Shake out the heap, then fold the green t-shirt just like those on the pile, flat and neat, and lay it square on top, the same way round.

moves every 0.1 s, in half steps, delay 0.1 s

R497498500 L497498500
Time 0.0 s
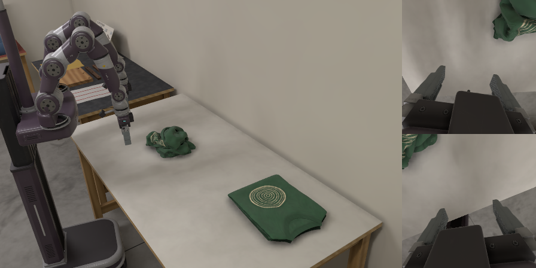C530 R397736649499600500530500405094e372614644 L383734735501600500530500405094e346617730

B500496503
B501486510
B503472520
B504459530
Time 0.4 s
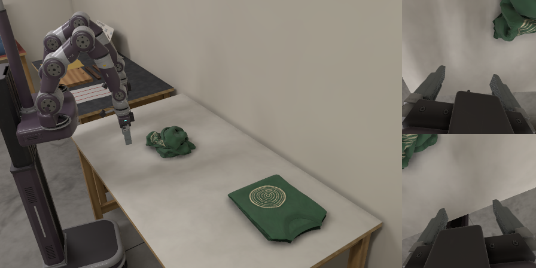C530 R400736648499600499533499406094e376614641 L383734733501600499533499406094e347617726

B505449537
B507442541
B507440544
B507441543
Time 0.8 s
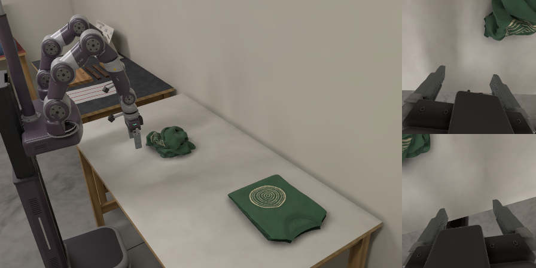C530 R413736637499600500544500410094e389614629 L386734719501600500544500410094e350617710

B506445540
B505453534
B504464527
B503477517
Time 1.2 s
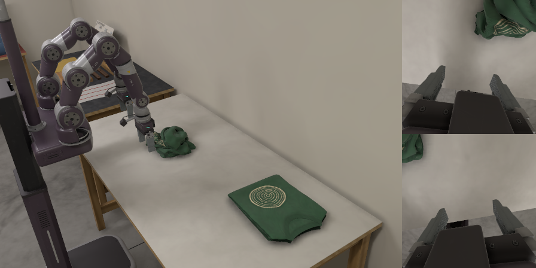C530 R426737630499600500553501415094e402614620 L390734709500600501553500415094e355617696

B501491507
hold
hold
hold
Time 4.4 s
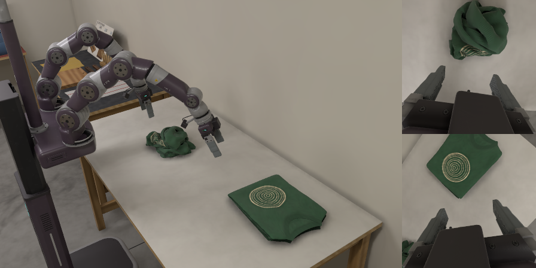C530 R505711577537593495487500401094e422624588 L418729702512599506546500411094e364621688

hold
hold
L496498501
R496496501
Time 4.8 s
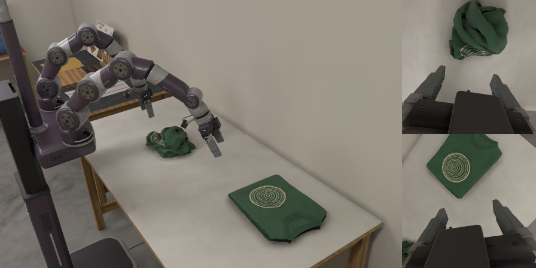C530 R505711577537593495487500401094e423624588 L418729702512599506546500411094e364621688

hold
hold
hold
L495508507500514500500
L493518514501530502500
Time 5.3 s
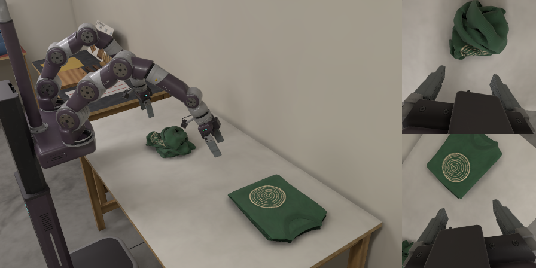C530 R505711577537593495487500401094e423624589 L418729702512599506545500411094e364622689

L492524518501536504500
L492522518501536504500
L492522518500534503500
L492522515501534502500
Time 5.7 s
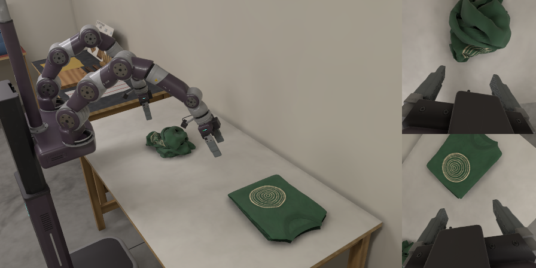C530 R505711577537593495487500401094e422624589 L417735706510599503517502401094e367625692

L492522515501536502500
L490522516500536503500
L492522518501534504500
L492522518501534504500
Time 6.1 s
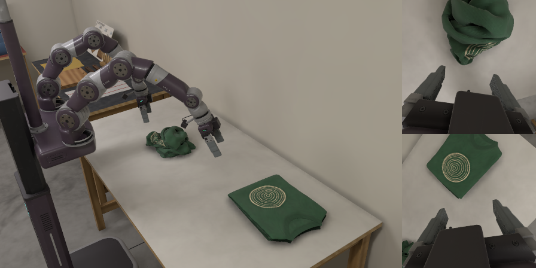C530 R505711577537593495487500401094e422624588 L416740709509600502493502400094e369629695

L492522518501534502500
L490522516501534502500
L490522516501536504500
L492522518501536504500
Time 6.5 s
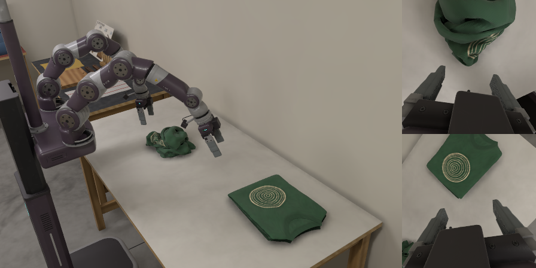C530 R505711577537593495487500401094e422624588 L414745713507600500467503406094e371633699

L493522517501534502500
L492522515501534502500
L492522518501536502500
L492522518501534504500
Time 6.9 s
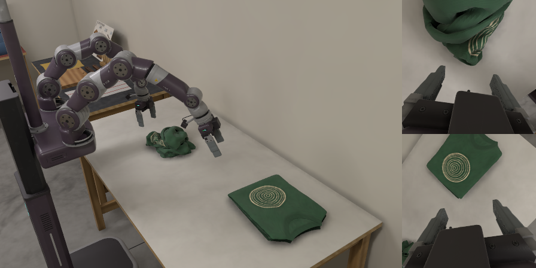C530 R505711577537593495487500401094e422624588 L413751717504600500440502420094e372638702

L492522518501534504500
L490522516501534502500
L492522518501536502500
L493524517500532503500
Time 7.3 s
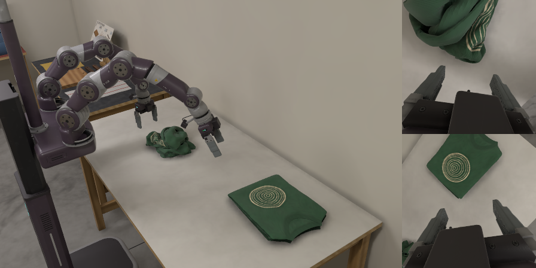C530 R505711577537593495487500401094e422624588 L412755720501600500423501436094e374642704

L494542511501520502500
L495562504
L497572500
L497572500
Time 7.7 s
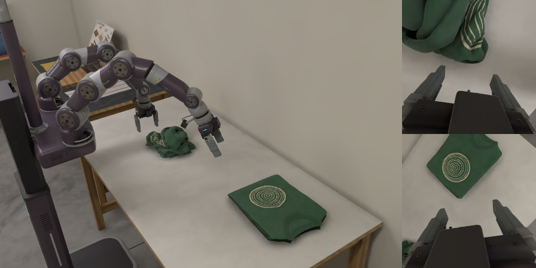C530 R505711577537593495487500401094e422624588 L411766722500600500416500446094e377653706

L497572500
L497566500
L497540500
hold
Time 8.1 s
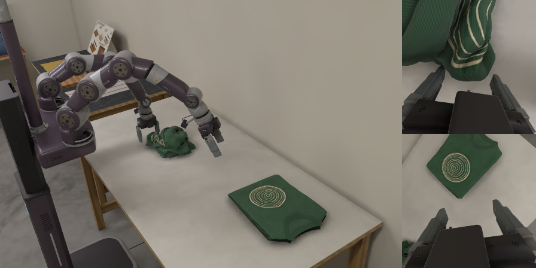C530 R505711577537593495487500401094e422624588 L411782722500600500416500446094e379664708

hold
hold
hold
hold
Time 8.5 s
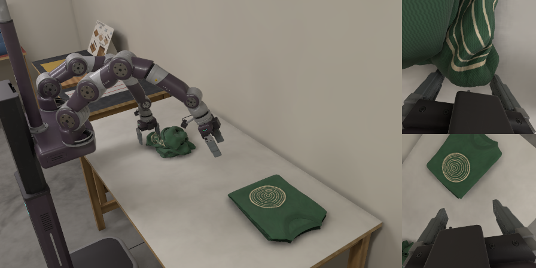C530 R505711577537593495487500401094e422624588 L412782722500600500416500446094e379664707

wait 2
L497502500
L497506500
L499510498
L499510498
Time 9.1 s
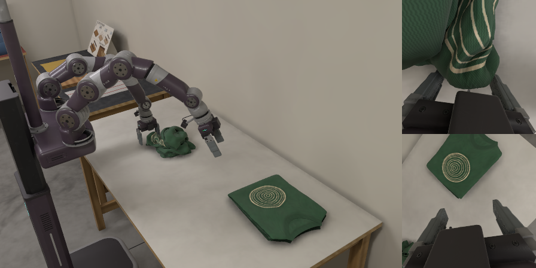C530 R505711577537593495487500401094e422624588 L412783722500600500416500446094e380666707

L497510500
L498510501
L498510501
L497510500
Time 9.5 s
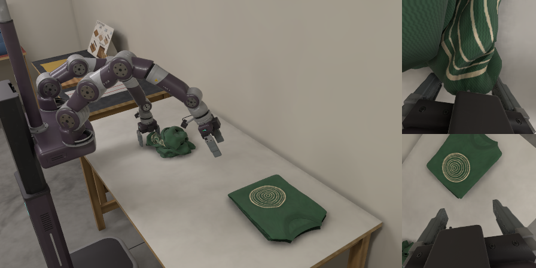C530 R505711577537593495487500401094e422624588 L412785722501600501416501446094e380668708

L497498500
hold
hold
hold
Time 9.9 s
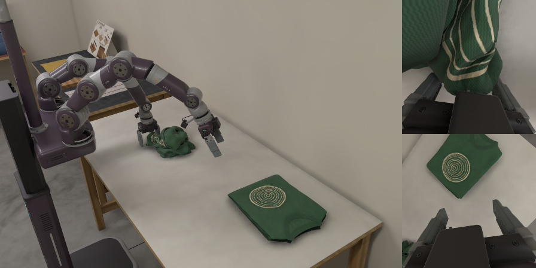C530 R505711577537593495487500401094e423624589 L412785722501600501416501446094e380668708

hold
hold
hold
hold
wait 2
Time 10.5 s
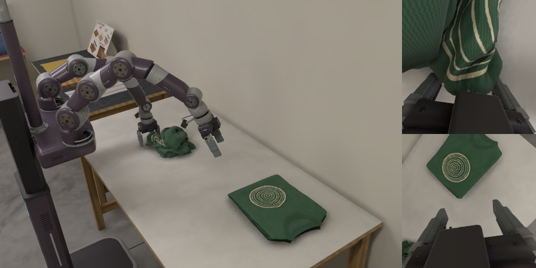C530 R505711577537593495487500401094e423624588 L412785722500600501416501446094e380668708

hold
L496500501500500500460
L496500501500500500460
L496498498498500501460
L496498498498500501490
L497500500500500500490
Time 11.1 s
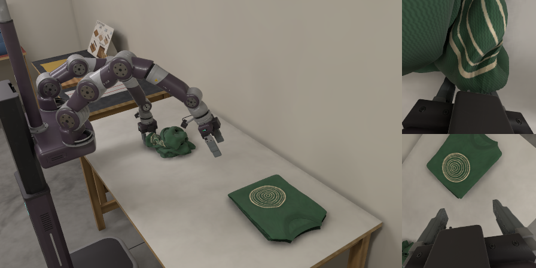C530 R505711577537593495487500401094e422624588 L412785722500600500416500446046e380668708

L498500501500500500490
L498498501500500500490
L497500500500500500490
L497500500500500500490
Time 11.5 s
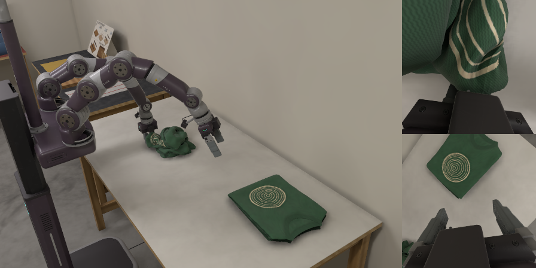C530 R505711577537593495487500401094e422624588 L412785722500600500416500446026e380668708

L497498500500500500490
L497498500500500500491
L498500501500500500492
L498500501500500500495
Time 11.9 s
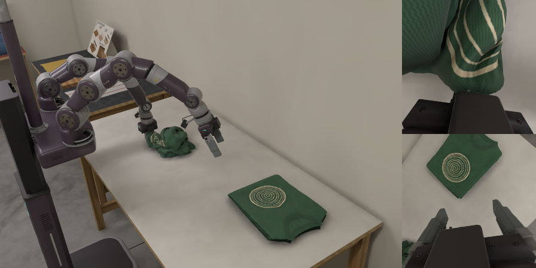C530 R505711577537593495487500401094e422624588 L412785722500600500416500446011e380668708

L497500500500500500495
L497500500500500500495
L497500500500500500495
L497500500500500500495
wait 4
L499460498
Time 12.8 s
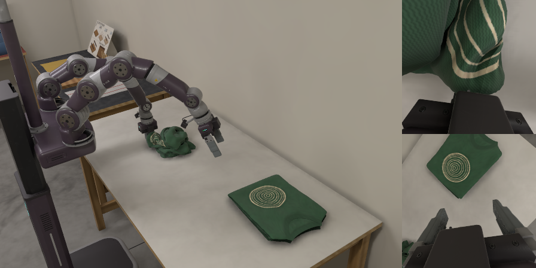C530 R505711577537593495487500401094e423624588 L412785722500600500416500446009e380668707

L500422497499500498500
L503406492
L504408489498498501500
L505418488498484501500
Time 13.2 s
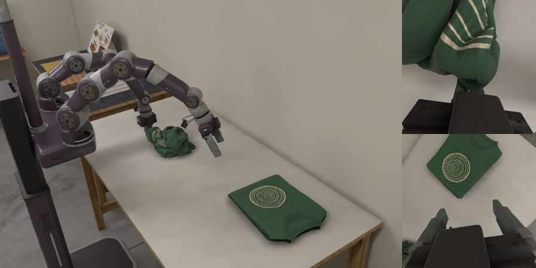C530 R505711577537593495487500401094e422624588 L412770720501600500416501446009e377652705

L508428488498472501500
L509434486498466501500
L508436485498462501500
L507436483500462500500
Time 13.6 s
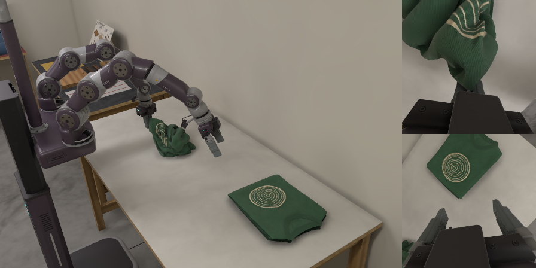C530 R505711577537593495487500401094e422624588 L414755717500600500429500430009e374641701

L508438482500462500500
L511438482500462497500
L513440481501464492500
L513440481501466489500
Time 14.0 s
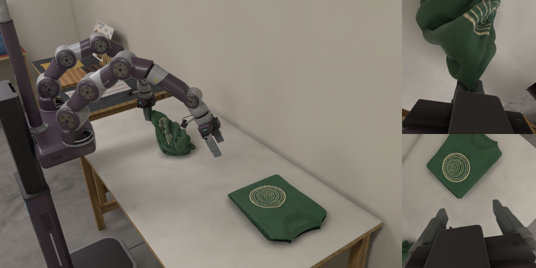C530 R505711577537593495487500401094e422624588 L417741713502600501452502412009e370632697

L514442480502466487500
L515442481501464486500
L515440481498464486500
L516442478498466486500
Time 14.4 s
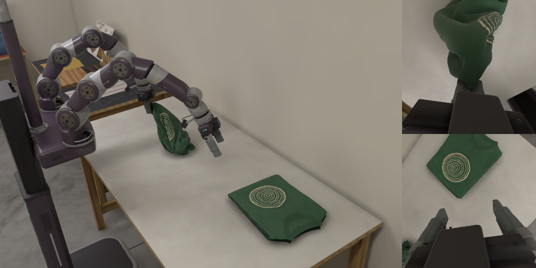C530 R505711577537593495487500401094e422624588 L421727708513599503480506402009e365623692

L516442478498466486500
L517442477497466484500
L517442477494466484500
L516442476493468482500
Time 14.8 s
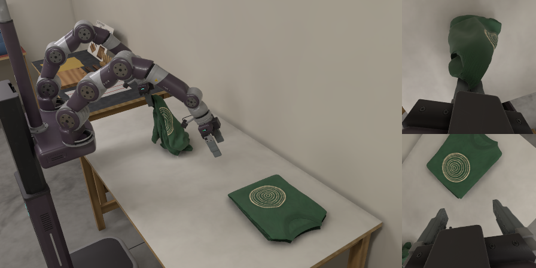C530 R505711577537593495487500401094e423624589 L425715703523597506506504400009e359616688

L516440476491468484500
L517440477491466484500
L517440477491468484500
L516442476488468484500
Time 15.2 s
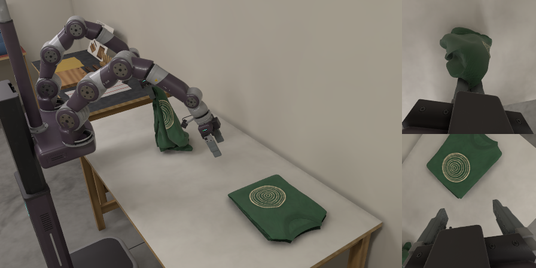C530 R505711577537593495487500401094e423624589 L429704698532594507528497404008e352610684

L516442476487468485500
L519440476486470483500
L517440477486470483500
L516440476486470483500
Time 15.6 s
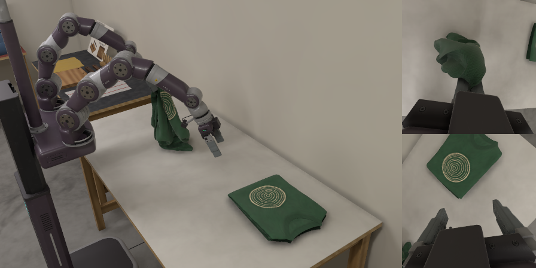C530 R505711577537593495487500401094e423624589 L433691693542591506548483414008e347607681

L516440476483470483500
L516440476483470483500
L514442477483472483500
L516442478480472483500
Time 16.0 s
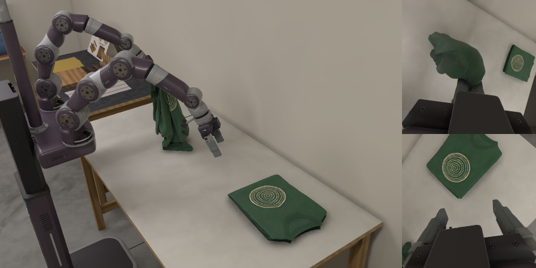C530 R505711577537593495487500401094e423624589 L437678687551586506563467430008e342604679

L516440478478474484500
L513440478478474484500
L513440478477474483500
L511440480477474483500
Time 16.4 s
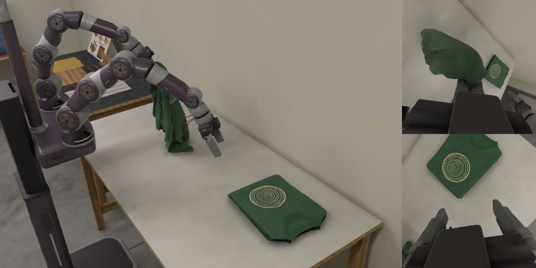C530 R505711577537593495487500401094e423624589 L441666682560580503571450450008e339602677

L513440481476474484500
L511440482476476484500
L511440482476478484500
L511440482474478485500
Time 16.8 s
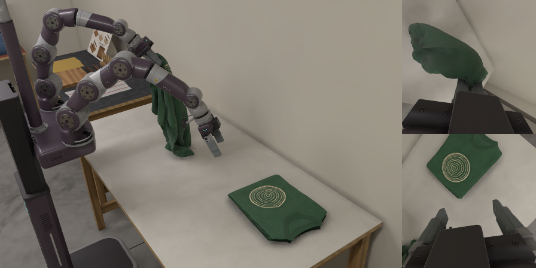C530 R505711577537593495487500401094e423624589 L444652677569572501571433477008e336600677

L510440484474478485500
L508442485474478485500
L507440486471478485500
L506440489471480485500
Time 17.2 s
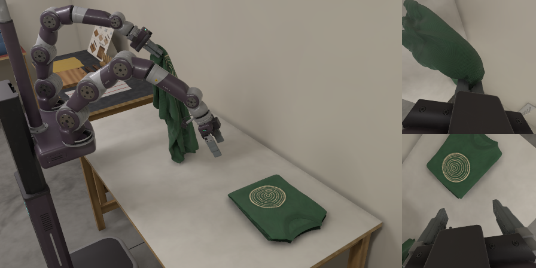C530 R505711577537593495487500401094e423624589 L447641674575566499566425500008e334599676

L506438489471480485500
L505438490471480485500
L503438492471480485500
L502440493470482487500
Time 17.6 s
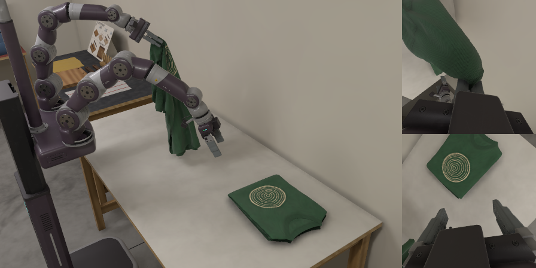C530 R505711577537593495487500401094e423624589 L448628672582558497556422527008e332599676

L502438496470482487500
L500438497470482487500
L499442498473484487500
L497464500482490492500
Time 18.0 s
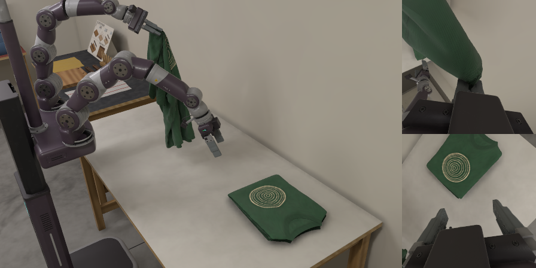C530 R505711577537593495487500401094e423624589 L449615671587549496544426551008e331598676

hold
hold
hold
hold
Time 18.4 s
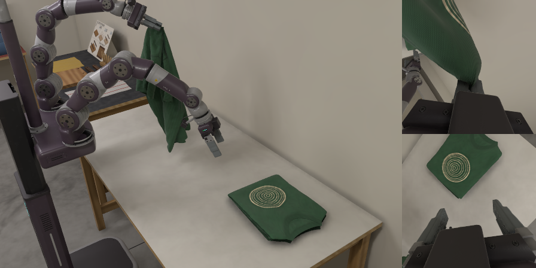C530 R505711577537593495487500401094e423624589 L450613670588547496541428556008e330598676

L496496501
hold
hold
hold
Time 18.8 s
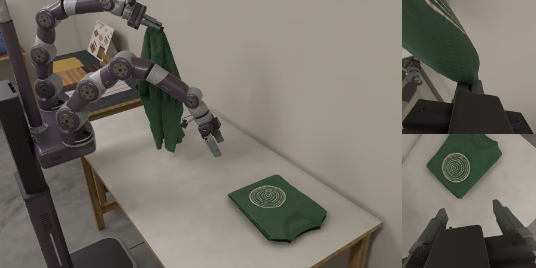C530 R505711577537593495487500401094e423624589 L450612670588547496541428556008e331598676

hold
hold
hold
hold
